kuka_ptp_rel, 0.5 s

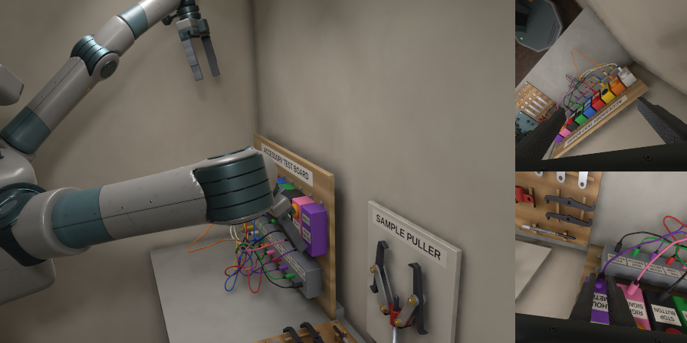R joints 119 59 -120 119 -108 70 -103, 632 -366 1081, 46 -11 -88, 24 97 0, 20. L joints 137 -16 135 26 57 111 127, 697 88 1486, 13 -19 -97, 82 57 0, 128. Torso joints 752. Base. Camera -49 -1101 1572, 59 76 -28, 78 -62 -6

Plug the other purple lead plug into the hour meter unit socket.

R: PTP_REL {A1 2.99, A2 -1.46, A3 2.13, A4 5.88, A5 2.83, A6 5.11, A7 6.38}
R: GRIP(42.6)
L: PTP_REL {A1 0.00, A2 0.04, A3 -0.01, A4 0.05, A5 -0.01, A6 -0.01, A7 -0.07}
